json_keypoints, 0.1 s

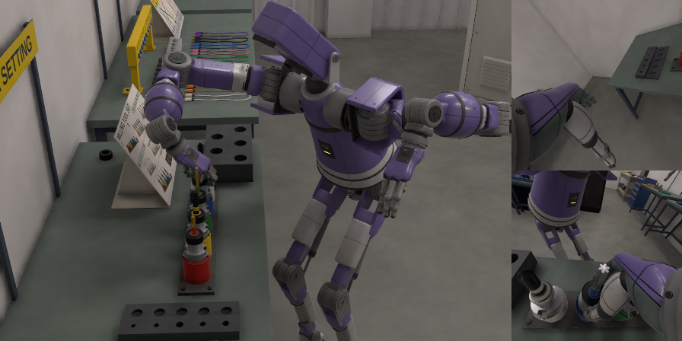R 398 -213 156, -24 -29 -93, -42 89 -18, 54, tips 15 12 125, 24 81 126, 7 82 126, -10 42 56. L 335 429 322, 0 0 -100, -99 -17 0, 96, tips 15 12 123, 21 -106 124, 4 -106 125, -13 -107 122. Base. Camera 1569 1148 1217, -62 -60 -50, -69 73 -1
{"right": {"points": [426.0, -177.4, 266.9, 413.0, -245.6, 162.3, 382.0, -179.4, 149.3], "thumb": [15.2, 12.2, 124.6], "index": [24.4, 81.3, 125.7], "middle": [6.8, 81.7, 125.7], "ring": [-10.3, 42.5, 56.5]}, "left": {"points": [334.6, 428.7, 442.2, 277.9, 419.0, 322.0, 392.2, 438.7, 322.4], "thumb": [15.1, 12.0, 123.1], "index": [21.1, -105.7, 124.2], "middle": [4.0, -106.2, 125.3], "ring": [-12.5, -106.9, 121.5]}, "base": [0.0, 0.0, 0.000]}

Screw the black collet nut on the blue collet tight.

{"right": {"points": [405.4, -166.9, 266.9, 426.2, -233.4, 162.3, 367.3, -189.2, 149.2], "thumb": [15.3, 11.4, 124.6], "index": [24.4, 82.0, 125.7], "middle": [6.8, 82.1, 125.7], "ring": [-10.3, 41.7, 61.1]}, "left": {"points": [334.3, 428.9, 442.2, 277.6, 419.0, 322.0, 391.9, 438.7, 322.4]}, "base": [-0.1, 0.1, 0.000]}
